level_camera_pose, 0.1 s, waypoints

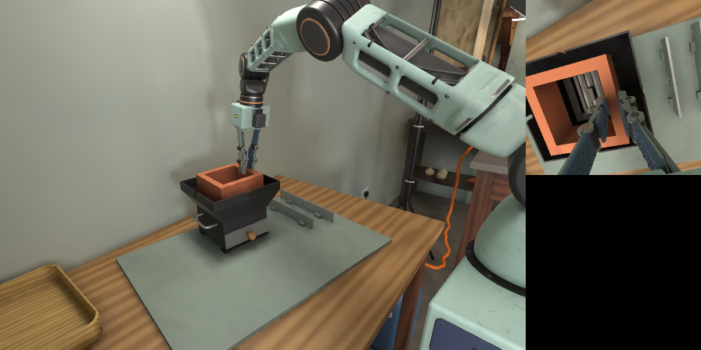R -53 308 876, -10 99 3, 78 6 62, 17. Camera 528, -1 36 93, 100 2 0
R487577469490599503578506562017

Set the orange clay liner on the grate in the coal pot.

R487584469489599502578508562000
